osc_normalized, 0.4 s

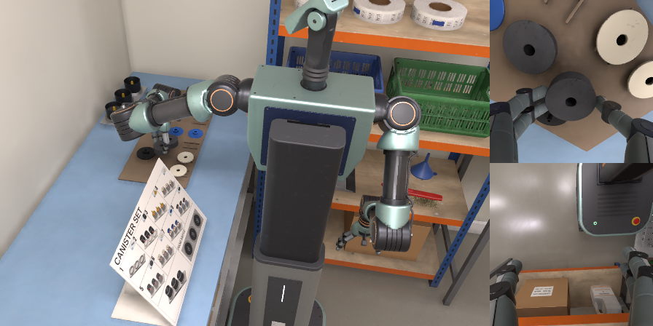R 149 -259 709, 1 0 -100, 0 100 0, 126, tips 0 -75 146, 12 74 147, -12 74 147. L 349 553 912, -7 10 -99, -78 -62 0, 59, tips 0 38 145, 12 -38 146, -12 -37 146. Base. Camera -997 26 2070, 75 10 -66, 17 -99 3

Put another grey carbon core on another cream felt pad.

[0.000, 0.000, 0.000, 0.000, 0.000, 0.000, -1.00, 0.000, 0.000, 0.000, 0.000, 0.000, 0.000, 0.000, 0.000, 0.000, 0.165, 0.384, 0.325, -0.002, 0.003, -0.254, 0.31, 0.000, 0.000, 0.000, 0.000, 0.000, 0.000, 0.000, 0.000, 0.000, 0.000, 0.000, 0.000]
